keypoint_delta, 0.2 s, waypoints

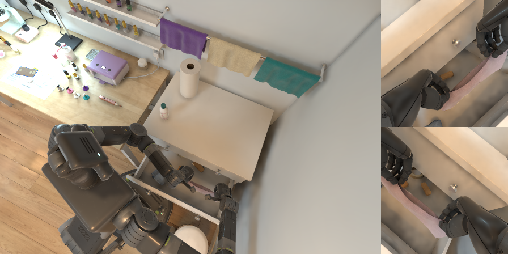R 203 1190 123, -18 98 -13, 25 17 95, 2, tips 17 41 123, 21 59 126, 3 57 125, -12 52 122, -28 54 110. L 43 1188 198, 1 97 -22, -58 -18 -79, 0, tips 17 -44 122, 22 -59 126, 4 -56 125, -12 -51 122, -28 -53 109. Base. Camera 1397, 4 91 41, 100 -5 0

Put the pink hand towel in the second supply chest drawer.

R500514500501500504498499496t502524489i499484494m501492497r500500500l500501500 L500514500500501501500501501t501478489i499517493m501507497r500500500l500500500 B500500500
